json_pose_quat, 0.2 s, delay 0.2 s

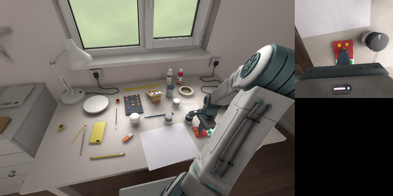R 376 -253 777, 0 0 -100, 100 -1 0, 0. Base. Head -11 42. Camera 5 134 1422, 72 -14 -67, -20 -98 0
{"arm": {"position": [0.376, -0.253, 0.777], "rotation": [0.000, -0.710, -0.704, -0.001], "gripper": 0.000}, "base": [0.000, 0.000, 0.000], "head": [-0.197, 0.740]}

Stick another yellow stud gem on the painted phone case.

{"arm": {"position": [0.398, -0.228, 0.816], "gripper": 0.015}}
